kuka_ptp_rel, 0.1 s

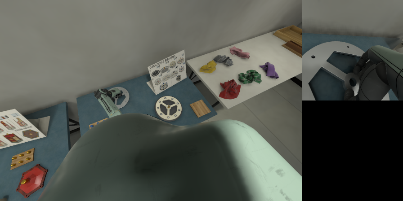R joints -13 26 59 -32 -75 74, 694 43 784, -3 5 -100, 56 -83 -6, 26, tips 21 22 130, 23 82 131, 7 52 89, -14 49 80. Torso joints 717. Base. Camera 87 -30 1678, 41 -22 -89, -47 -88 0

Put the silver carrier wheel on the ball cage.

GRIP(10.2)
SET_thumb({thumb_x 1.0, thumb_y 8.8, thumb_z -2.0})
SET_index({index_x 1.1, index_y -7.9, index_z -3.0})
SET_ring({ring_x 0.0, ring_y 0.0, ring_z -2.1})
